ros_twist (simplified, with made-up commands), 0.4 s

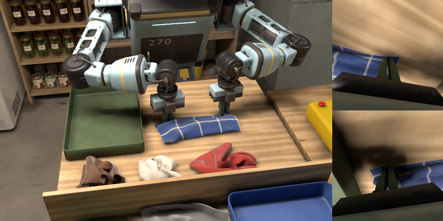R 484 -74 13, 1 -1 -100, -15 99 -1, 7. L 457 141 14, -1 -1 -100, -17 99 -1, 6. Base. Camera 1441 -201 832, -78 10 -62, 14 99 -1

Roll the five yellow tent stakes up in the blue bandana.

right_twist: {linear: {x: 0.000, y: 0.000, z: 0.000}, angular: {x: 0.00, y: 0.00, z: 0.01}}
right_gripper: {position: 0.002}
left_twist: {linear: {x: 0.001, y: 0.000, z: 0.000}, angular: {x: 0.01, y: -0.01, z: 0.00}}
left_gripper: {position: 0.001}
cmd_vel: {linear: {x: 0.000, y: 0.000}, angular: {z: 0.000}}
